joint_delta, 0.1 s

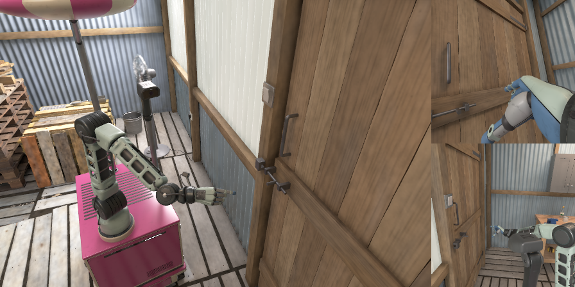R joints -25 3 5 118 -44 -41 83, 740 341 1099, 7 92 -40, 81 18 56, 61, tips 13 -11 103, 13 89 104, 5 37 62, -9 34 56, -18 32 50. Camera 1343 -26 1754, -75 40 -52, 47 88 0

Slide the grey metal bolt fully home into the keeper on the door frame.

R496525510458407493521499t500500500i501500500m500500500r500500500l500500500
